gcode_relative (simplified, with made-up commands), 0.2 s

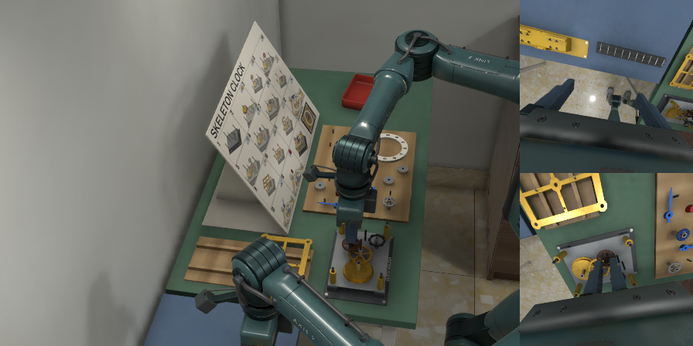R 429 -49 76, 0 0 -100, 1 -100 0, 15. L 515 307 173, 0 0 -100, 0 -100 0, 110. Base. Camera 323 913 1139, 21 -70 -68, -97 -22 -7

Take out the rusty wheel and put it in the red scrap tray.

T1 G91 G1 X0.6 Y0.6 Z-1.2
